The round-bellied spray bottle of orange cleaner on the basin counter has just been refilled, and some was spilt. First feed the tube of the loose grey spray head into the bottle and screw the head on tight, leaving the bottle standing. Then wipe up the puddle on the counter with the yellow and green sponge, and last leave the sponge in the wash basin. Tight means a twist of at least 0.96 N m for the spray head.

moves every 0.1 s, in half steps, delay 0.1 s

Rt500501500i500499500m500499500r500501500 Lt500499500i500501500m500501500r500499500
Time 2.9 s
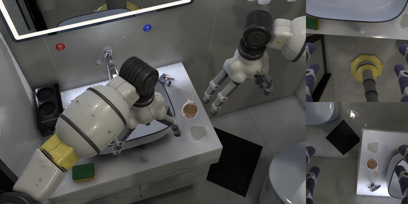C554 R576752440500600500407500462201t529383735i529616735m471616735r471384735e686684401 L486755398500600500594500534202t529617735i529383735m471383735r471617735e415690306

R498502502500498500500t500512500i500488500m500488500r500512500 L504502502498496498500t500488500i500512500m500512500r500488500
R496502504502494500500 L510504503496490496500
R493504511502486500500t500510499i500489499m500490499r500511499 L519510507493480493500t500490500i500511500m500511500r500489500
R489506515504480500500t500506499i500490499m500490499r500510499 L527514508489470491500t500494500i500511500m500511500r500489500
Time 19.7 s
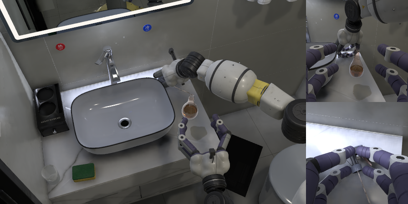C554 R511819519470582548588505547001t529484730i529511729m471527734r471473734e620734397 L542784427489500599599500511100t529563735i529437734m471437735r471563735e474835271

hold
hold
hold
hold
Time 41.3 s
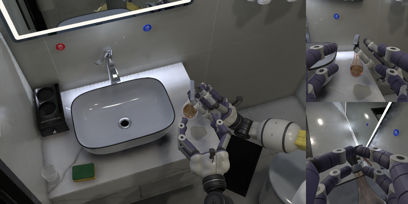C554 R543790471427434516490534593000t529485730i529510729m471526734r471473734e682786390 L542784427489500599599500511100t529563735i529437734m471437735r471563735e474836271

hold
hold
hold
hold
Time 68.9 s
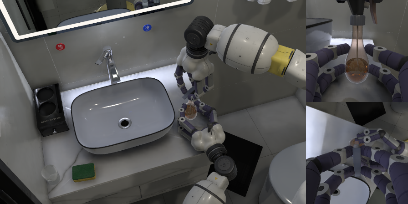C554 R537780469500600501547500412009t529483734i529517734m471520734r471483734e632695399 L538817467465508593593500536033t529530733i529471733m471459733r471542733e501827293

R500504500498554502500
R498504500500546500500
R498504500500544500500i500466483r500532484
R498504500500546500500
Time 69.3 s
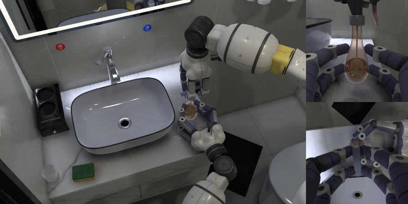C554 R537780469500600500517500401008t529482734i529516734m471521734r471485734e632695399 L538817467465508593594500535033t529529733i529470733m471458734r471540732e500827293

R500504502500548502500 Lt500482494i500532486m500531490r500475493
R500504502500550502500r500529486
R500504502498542500500 Li500534485m500533488r500477494
R498504502498526500500
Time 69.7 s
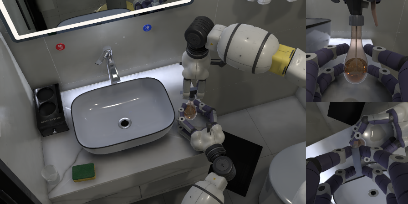C554 R537780469500600500484500401009t528480734i529515734m471524735r471487733e632694399 L538817468467508594594500533032t530527732i529469734m471456735r471539730e499827293

Ri500469484m500463483r500527486
hold
hold
R498504502502522500500
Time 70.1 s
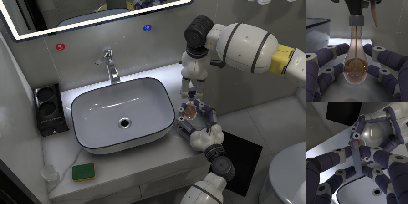C554 R537780469500600500482500402009t528480734i529515734m471524735r471487733e632695399 L538817468468508594595500532031t530526732i529469734m471456735r471539730e498827293

R500504502502536500500
R500504502500530502500r500526487
R500504502500518502500 Lt500485495m500535488r500478496
hold
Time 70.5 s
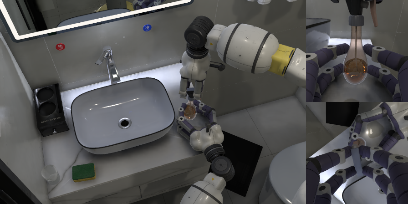C554 R537780469500600500469500405009t528480734i529514734m471525735r471488733e632694399 L538817468468509594595500532031t530526732i529469734m471456735r471539730e498827292

hold
R498504504
hold
R498504502500504500500
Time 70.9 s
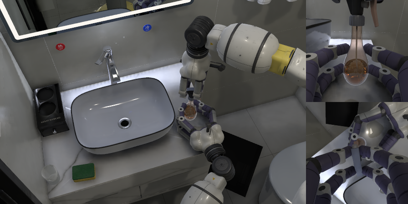C554 R537780469500600500468500405009t528480734i529515734m471524734r471487733e632694399 L537816468467508594594500533030t530526732i529471733m471457735r471540731e499827293

R498502502500490500500 L504504496
R498500502500478502500t501519492i499477489m499471488r499520491 L504502496t499488496i500524490m500526492r500482496
R498500502500482502500t500506498i500492497m500490497r500507497 Lt500496499i500508498m500509498r500493499
Rt500498500i500501500m500502500r500501499 Lt500501500i500498501m500498501r500500499
